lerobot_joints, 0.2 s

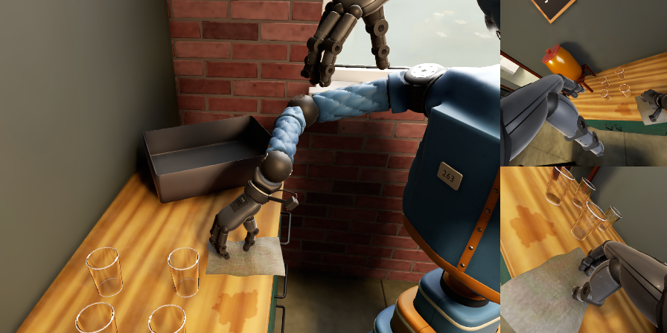R joints 74 39 -79 95 41 -69 62, 611 -188 18, 1 0 -100, 100 -1 1, 34, tips 19 21 123, 26 72 125, 6 72 124, -14 68 121. L joints 125 2 -56 63 66 -115 53, 509 14 497, 0 0 -100, -100 0 0, 96, tips 17 13 122, 29 -106 123, 6 -107 125, -18 -107 121. Torso joints 369. Camera 847 452 656, -34 -79 -52, -92 39 0
{"right_j1.pos": 74.0, "right_j2.pos": 38.8, "right_j3.pos": -78.7, "right_j4.pos": 95.0, "right_j5.pos": 41.0, "right_j6.pos": -69.0, "right_j7.pos": 62.0, "right_grip.pos": 35, "right_thumb_x.pos": 19.1, "right_thumb_y.pos": 21.3, "right_thumb_z.pos": 123.0, "right_index_x.pos": 25.8, "right_index_y.pos": 71.7, "right_index_z.pos": 124.9, "right_middle_x.pos": 5.6, "right_middle_y.pos": 71.8, "right_middle_z.pos": 124.4, "right_ring_x.pos": -14.4, "right_ring_y.pos": 67.7, "right_ring_z.pos": 121.3, "left_j1.pos": 124.6, "left_j2.pos": 1.6, "left_j3.pos": -56.3, "left_j4.pos": 62.7, "left_j5.pos": 66.2, "left_j6.pos": -115.4, "left_j7.pos": 53.4, "left_grip.pos": 100, "left_thumb_x.pos": 16.9, "left_thumb_y.pos": 12.6, "left_thumb_z.pos": 122.0, "left_index_x.pos": 29.1, "left_index_y.pos": -106.0, "left_index_z.pos": 123.5, "left_middle_x.pos": 5.6, "left_middle_y.pos": -106.9, "left_middle_z.pos": 124.6, "left_ring_x.pos": -18.0, "left_ring_y.pos": -107.0, "left_ring_z.pos": 121.0, "t1.pos": 369.2}

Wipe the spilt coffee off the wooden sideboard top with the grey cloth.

{"right_j1.pos": 73.6, "right_j2.pos": 38.9, "right_j3.pos": -79.1, "right_j4.pos": 94.6, "right_j5.pos": 40.6, "right_j6.pos": -68.6, "right_j7.pos": 61.9, "right_grip.pos": 70, "right_thumb_x.pos": 17.1, "right_thumb_y.pos": 3.3, "right_thumb_z.pos": 124.0, "right_index_x.pos": 27.8, "right_index_y.pos": 89.7, "right_index_z.pos": 124.9, "right_middle_x.pos": 5.6, "right_middle_y.pos": 89.8, "right_middle_z.pos": 124.4, "right_ring_x.pos": -16.4, "right_ring_y.pos": 87.7, "right_ring_z.pos": 121.3, "left_j1.pos": 124.6, "left_j2.pos": 1.6, "left_j3.pos": -56.4, "left_j4.pos": 62.5, "left_j5.pos": 66.2, "left_j6.pos": -115.3, "left_j7.pos": 53.3, "left_grip.pos": 100, "left_thumb_x.pos": 16.9, "left_thumb_y.pos": 12.6, "left_thumb_z.pos": 122.0, "left_index_x.pos": 29.1, "left_index_y.pos": -106.0, "left_index_z.pos": 123.5, "left_middle_x.pos": 5.6, "left_middle_y.pos": -106.9, "left_middle_z.pos": 124.6, "left_ring_x.pos": -18.0, "left_ring_y.pos": -107.0, "left_ring_z.pos": 121.0, "t1.pos": 368.9}
